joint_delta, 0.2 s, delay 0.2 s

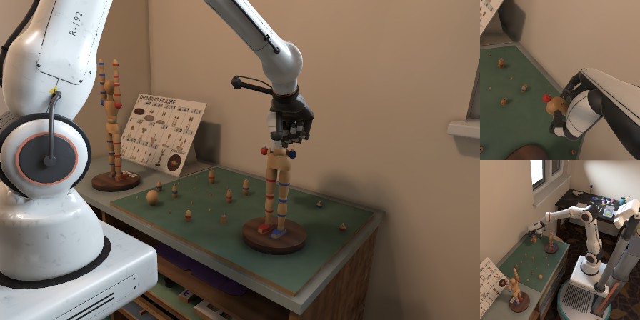R joints 16 14 110 34 33 -72, 655 -73 177, 2 1 -100, 96 26 2, 18, tips 25 40 155, 24 94 156, 9 64 89, -15 60 80, -31 60 72. Torso joints 461. Base. Camera -158 -517 435, 78 56 -29, 59 -81 4

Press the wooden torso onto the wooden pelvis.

R547377555392553609484t500510496i502490496m500499500r500500500l501499501 B500500500
